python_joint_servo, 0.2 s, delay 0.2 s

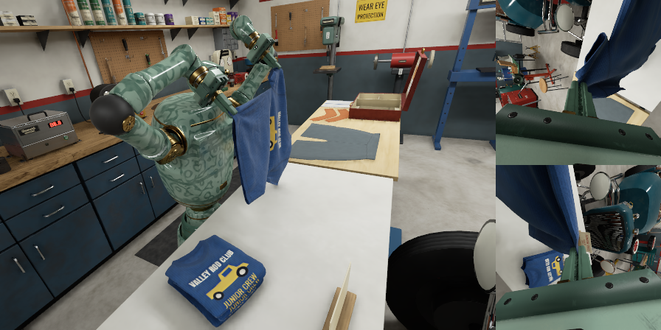R joints 157 50 -77 131 -117 126 -52, 385 -187 438, 70 -1 -71, 71 0 70, 3. L joints 163 41 -77 112 160 -135 35, 385 168 520, 70 -1 -71, -71 0 -70, 3. Torso joints 238. Base. Camera 790 -806 631, -46 77 -45, 88 47 -8
right.servo_j([2.741, 0.867, -1.351, 2.281, -2.046, 2.207, -0.902])
right.gripper.move(0.003)
left.servo_j([2.840, 0.722, -1.340, 1.963, 2.797, -2.351, 0.616])
left.gripper.move(0.003)
torso.move(0.238)
base.move(0.000, 0.000, 0.000)

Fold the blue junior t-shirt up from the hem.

right.servo_j([2.759, 0.860, -1.338, 2.257, -2.045, 2.234, -0.928])
right.gripper.move(0.000)
left.servo_j([2.870, 0.712, -1.346, 1.934, 2.816, -2.365, 0.611])
left.gripper.move(0.000)
